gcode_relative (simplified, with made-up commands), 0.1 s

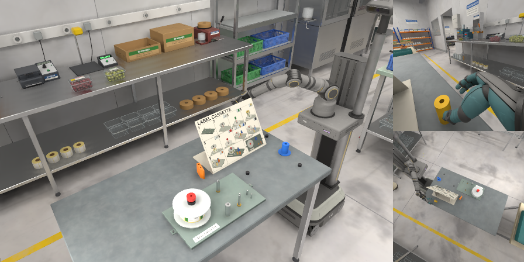R 590 -358 84, 64 39 -66, 52 -85 0, 51, tips 12 8 105, 18 71 105, 3 71 105. Base. Camera 1671 819 1062, -49 -68 -55, -79 61 -4

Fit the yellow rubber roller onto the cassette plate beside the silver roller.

G91 G1 X1.8 Y2.0 Z-3.1 A0.0 B0.0 C0.0 S51.2
